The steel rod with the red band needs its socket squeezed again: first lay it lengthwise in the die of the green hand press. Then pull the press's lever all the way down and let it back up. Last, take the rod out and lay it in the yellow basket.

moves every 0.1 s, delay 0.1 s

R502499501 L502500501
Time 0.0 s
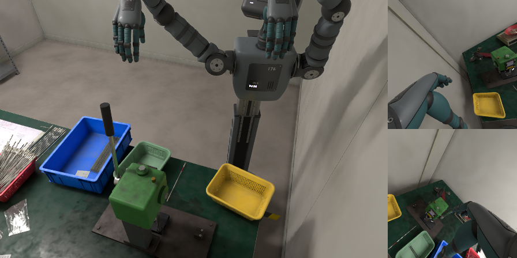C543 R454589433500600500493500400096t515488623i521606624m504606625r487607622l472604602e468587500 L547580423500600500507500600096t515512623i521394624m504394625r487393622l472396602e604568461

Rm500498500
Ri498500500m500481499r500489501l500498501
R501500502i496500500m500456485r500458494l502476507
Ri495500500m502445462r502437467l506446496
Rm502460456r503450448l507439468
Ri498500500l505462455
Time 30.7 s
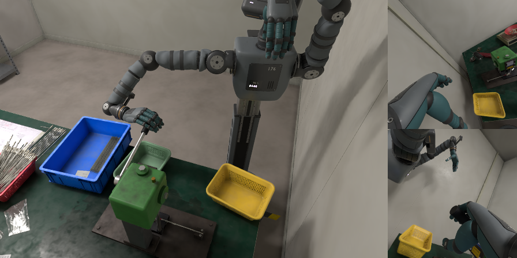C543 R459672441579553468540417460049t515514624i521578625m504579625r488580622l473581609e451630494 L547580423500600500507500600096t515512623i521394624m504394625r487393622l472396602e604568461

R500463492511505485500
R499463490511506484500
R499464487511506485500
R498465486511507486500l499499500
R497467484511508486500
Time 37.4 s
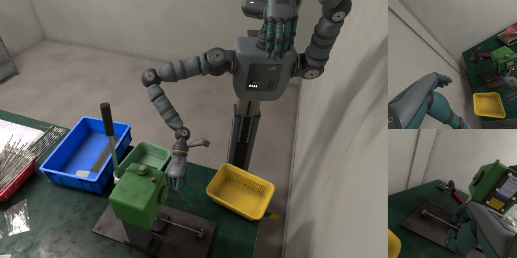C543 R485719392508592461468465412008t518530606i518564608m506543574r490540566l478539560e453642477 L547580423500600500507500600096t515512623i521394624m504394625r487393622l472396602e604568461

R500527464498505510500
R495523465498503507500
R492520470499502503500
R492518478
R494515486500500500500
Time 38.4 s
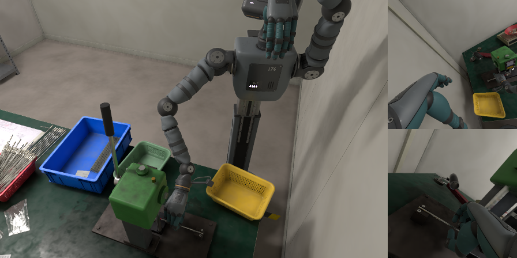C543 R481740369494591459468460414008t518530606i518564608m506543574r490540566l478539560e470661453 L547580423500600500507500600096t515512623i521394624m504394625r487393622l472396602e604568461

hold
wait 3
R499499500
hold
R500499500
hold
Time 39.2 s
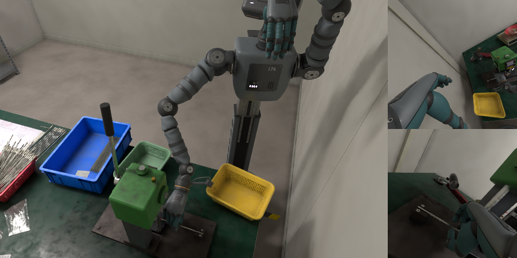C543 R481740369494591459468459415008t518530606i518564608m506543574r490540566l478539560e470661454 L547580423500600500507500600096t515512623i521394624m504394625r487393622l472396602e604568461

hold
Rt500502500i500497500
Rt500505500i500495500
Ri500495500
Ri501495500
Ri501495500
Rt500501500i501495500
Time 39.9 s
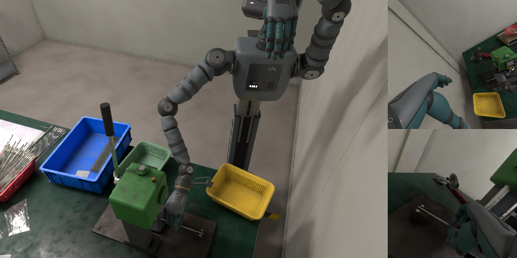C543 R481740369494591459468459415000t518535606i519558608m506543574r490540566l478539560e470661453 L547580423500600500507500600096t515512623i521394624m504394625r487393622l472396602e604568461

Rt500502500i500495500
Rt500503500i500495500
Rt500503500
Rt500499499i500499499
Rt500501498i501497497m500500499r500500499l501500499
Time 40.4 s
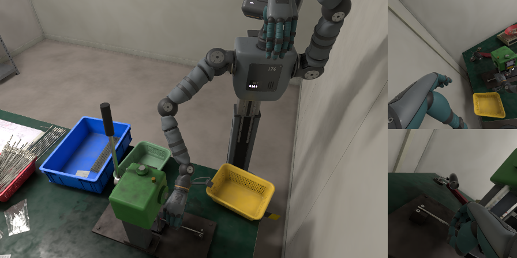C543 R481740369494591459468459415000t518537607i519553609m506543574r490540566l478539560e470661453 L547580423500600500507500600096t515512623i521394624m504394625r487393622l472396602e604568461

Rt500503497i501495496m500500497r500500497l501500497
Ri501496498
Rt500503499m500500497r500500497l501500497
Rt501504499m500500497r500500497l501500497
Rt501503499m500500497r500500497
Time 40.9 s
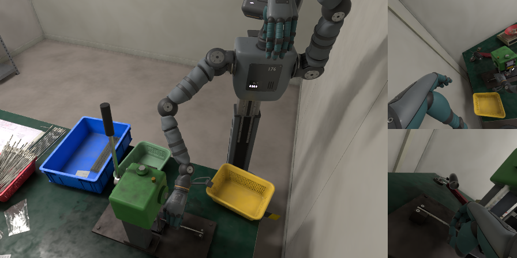C543 R481740369494591459468459415000t517537605i520551607m506543571r490540563l479539557e470661453 L547580423500600500507500600096t515512623i521394624m504394625r487393622l472396602e604568461

Rm500500497r500500497l500500498
R501498501
R501494502m500501498r500501499l500501499
R502489504
R505487514t500504499i500496498m500501498r500501499l500501499
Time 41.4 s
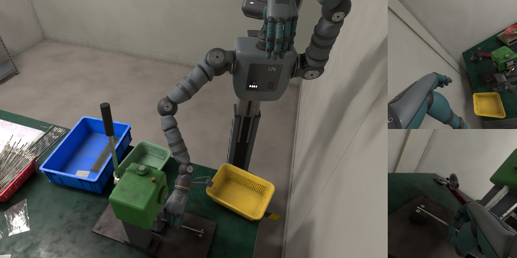C543 R481739369494591459468460414000t518537605i520551608m506544567r490540559l479540554e470660454 L547580423500600500507500600096t515512623i521394624m504394625r487393622l472396602e604568461

R510487525500499500500
R511479531502498499500m500500497r499501498l500501498
R513469531504496498500e480475518
R521467529506494498500
R531473526507493498500t501504498i501495497m500501499r500501499l500501499
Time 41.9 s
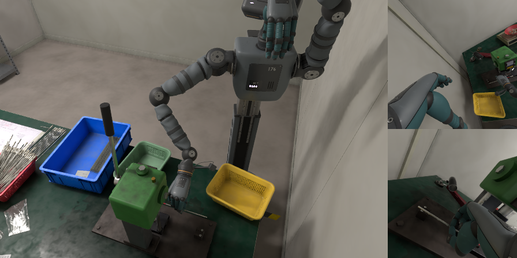C543 R486727383497593463470463412000t518538606i519551608m506544563r490541557l478541552e459649464 L546580424500600500507500600096t515512623i521394624m504394625r487393622l472396602e604568461

R541484521508492497500
R547493516508492497500
R550497513508492497500r500501499e509502482
R550499513508492496500e511500478
R551500513508492496500
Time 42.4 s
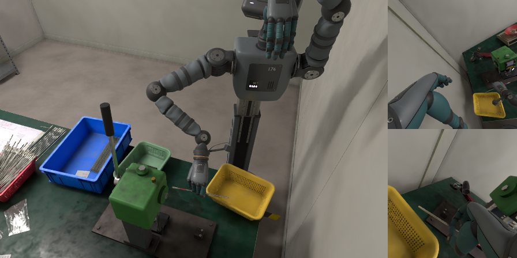C543 R508721393506597475481477405000t518538606i519551608m506545563r490542556l478542551e460648461 L547580423500600500507500600096t515512623i521394624m504394625r487393622l472396602e604568461

R551499513508491497500
R550499513508491497500
R550499513508492496500
R548501512508493496500e523504475
R543504511507493497500
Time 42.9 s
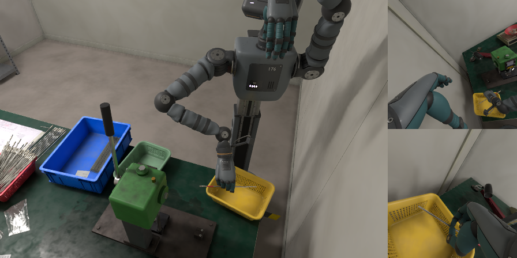C543 R539721401516599494497495400000t518538606i519551608m506545563r490543556l478542551e472651445 L547580423500600500507500600096t515512623i521394624m504394625r487393622l472396602e604568461

R528510507504495499500
R513514504502498499500
R504510503
hold
hold
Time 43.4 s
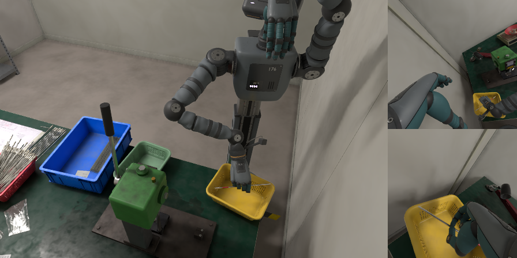C543 R549726404518598501503501400000t518538606i519551608m506545563r490543556l478542551e477655442 L547580423500600500507500600096t515512623i521394624m504394625r487393622l472396602e604568461

hold
R500507500500499500500
R499515500499497499500
R499520500
R499523501500498500500e505509501
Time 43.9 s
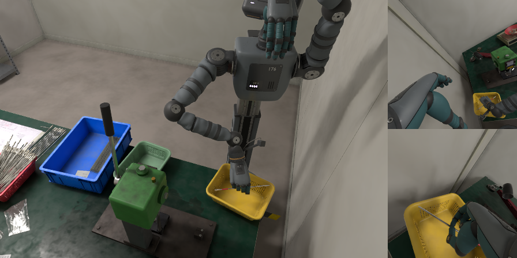C543 R549729404519598501505500400000t518538606i519551608m506545563r490543556l478542551e477656443 L547580423500600500507500600096t515512623i521394624m504394625r487393622l472396602e604568461

R501523501e507510500
R501522500e507511501
R501517501e505509501
R501511501e504507501
R501508501e503505501
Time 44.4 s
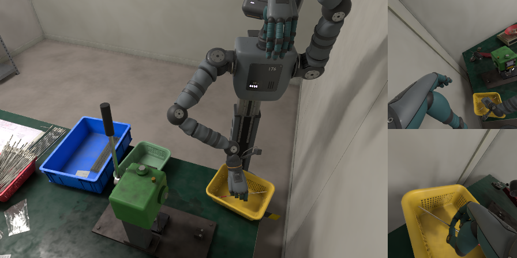C543 R548741404519598502507500400000t518538606i519551608m506545563r490543556l478542551e480662444 L547580423500600500507500600096t515512623i521394624m504394625r487393622l472396602e604568461

R501506501e503503500
R501503501
hold
hold
R500500501t501503499i501496498
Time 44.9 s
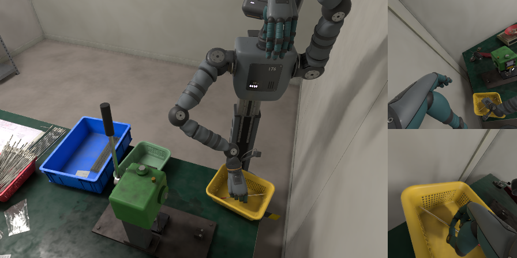C543 R548744404519598502507500400000t518538606i519551608m506545563r490543556l478542551e481664444 L547580423500600500507500600096t515512623i521394624m504394625r487393622l472396602e604568461

Rt500501499i500499499
Rt500499500i500501500
Rt500499500i500502500
Rt500498500i500502500
Rt500497500i499503500
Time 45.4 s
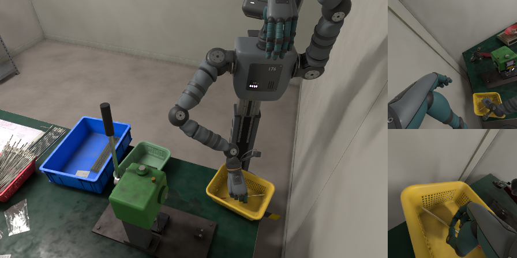C543 R548744404519598501507500400000t518537606i519553608m506545563r490543556l478542551e481664444 L547580423500600500507500600096t515512623i521394624m504394625r487393622l472396602e604568461

Rt500493501i499510500m500499504r500500503l501498502
Rt499489501i498514500m500498507r500499504l500499503
Rt499485500i498517499m500498507r500497505l501498506
Rt497489501i498513500m500500506r500498505l500499504
Rt499494500i499507500m500500505r500500504
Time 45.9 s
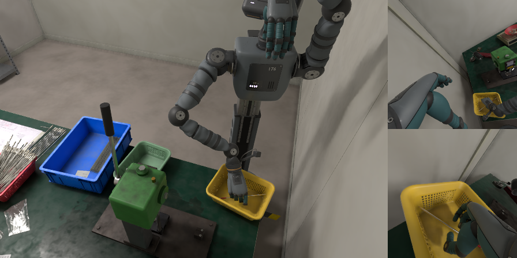C543 R548744404519598501507500400019t517522607i517570608m506543570r490541561l479540555e481664444 L547580423500600500507500600096t515512623i521394624m504394625r487393622l472396602e604568461

Rr500501503l500500502
Rt501500499r500500502
Rr500500502l500500502
hold
Rr500500501
R501498501
R501494501l501499501
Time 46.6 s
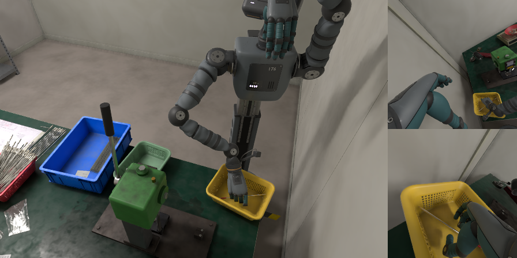C543 R548744404519598502507500400024t517519606i516574608m506543574r490541566l478540559e481664444 L547580423500600500507500600096t515512623i521394624m504394625r487393622l472396602e604568461

R501488501
R501480501
R501472501
R501462501e491479495
R501454501e491474494
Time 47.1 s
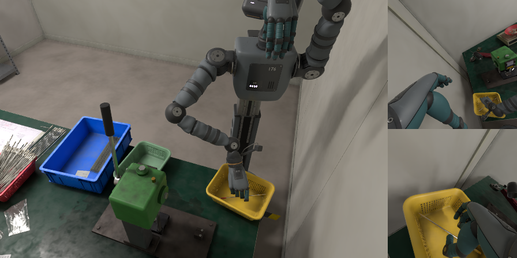C543 R548731404519598501507500400024t517519606i516574608m506543574r490541566l479539560e477657443 L547580423500600500507500600096t515512623i521394624m504394625r487393622l472396602e604568461

R501453501500500500500e490473496
R502456501e493474496
R501466501
R501477501
R501488501
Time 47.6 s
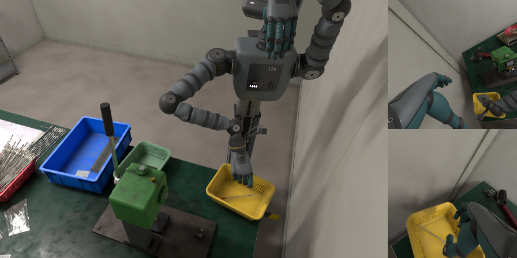C543 R548710404519598501507500400024t517519606i516574608m506543574r490541566l479539560e473645442 L547580423500600500507500600096t515512623i521394624m504394625r487393622l472396602e604568461

R501496501
hold
hold
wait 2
R502501501
hold
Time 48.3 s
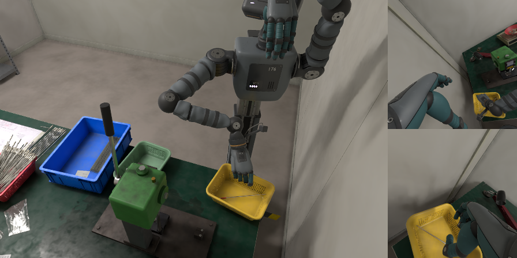C543 R548709404519598501507500400024t517519606i516574608m506543574r490541566l479539560e473644442 L547580423500600500507500600096t515512623i521394624m504394625r487393622l472396602e604568461

hold
hold
hold
hold
hold
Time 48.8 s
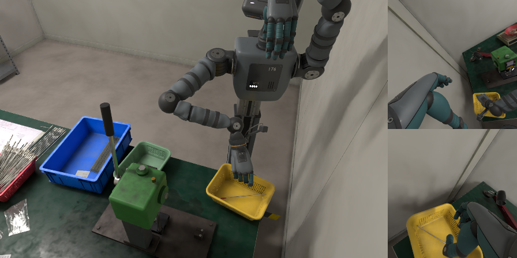C543 R548709404519598501507500400024t517519606i516574608m506543574r490541566l479539560e473645442 L547580423500600500507500600096t515512623i521394624m504394625r487393622l472396602e604568461

hold
hold
hold
hold
hold
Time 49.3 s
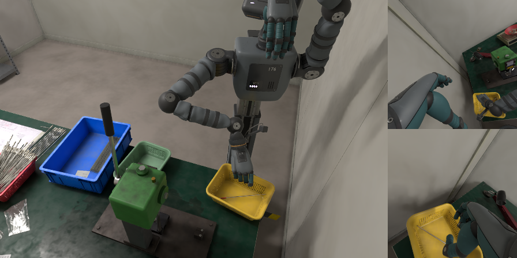C543 R548709404519598501507500400024t517519606i516574608m506543574r490541566l479539560e473645442 L547580423500600500507500600096t515512623i521394624m504394625r487393622l472396602e604568461

done
